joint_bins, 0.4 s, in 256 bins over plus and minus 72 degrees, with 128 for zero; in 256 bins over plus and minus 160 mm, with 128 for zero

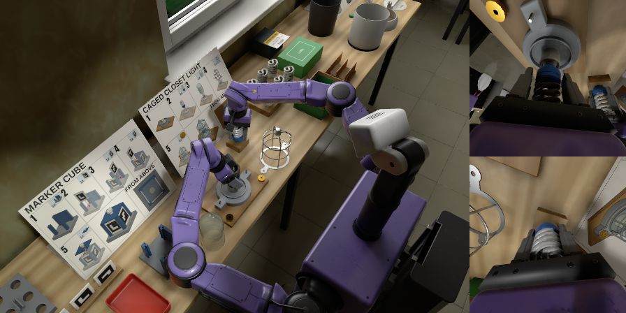R joints 105 34 67 68 77 98 -121, 621 -245 54, 0 0 -100, 86 51 0, 45. L joints 92 18 92 80 87 93 94, 493 -56 96, -22 -41 -88, 88 -47 0, 57. Torso joints 594. Base. Camera 28 540 1153, 38 -49 -78, -79 -61 -1

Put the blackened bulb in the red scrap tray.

128 128 128 128 128 128 128 105 121 131 133 127 136 125 122 139 128 128 128 128
